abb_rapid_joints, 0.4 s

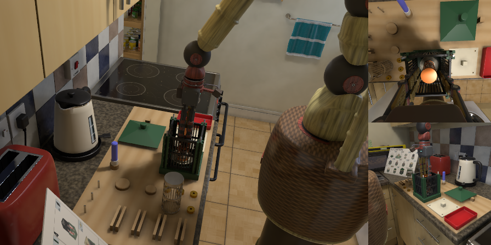R joints -18 6 41 105 0 28 3, 458 144 1073, 0 0 -100, 27 -96 0, 58. Torso joints 421. Camera 115 1074 1738, 30 -79 -54, -90 -42 11
MoveAbsJ [-18.4,5.9,40.7,105.3,0.5,27.5,2.5], vmax, fine, tool0;
g_MoveTo 58.0;
Set_torso [420.7];

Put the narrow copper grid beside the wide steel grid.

MoveAbsJ [-18.4,5.9,40.7,105.2,0.5,27.6,2.5], vmax, fine, tool0;
g_MoveTo 37.0;
